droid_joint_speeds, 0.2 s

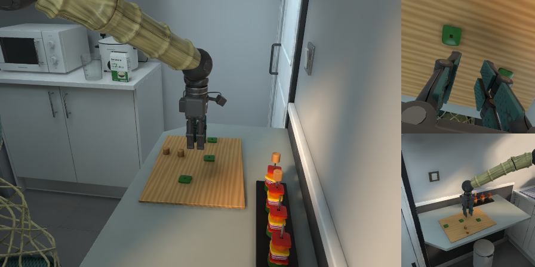R joints 124 32 39 93 -59 -61 61, 813 -235 96, 0 0 -100, -37 -93 0, 32. Torso joints 686. Camera 637 -1072 525, 20 88 -43, 98 -22 1

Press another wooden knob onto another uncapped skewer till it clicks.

[-0.03, -0.18, -0.01, 0.29, -0.08, 0.24, 0.40, 0.71, -0.005]
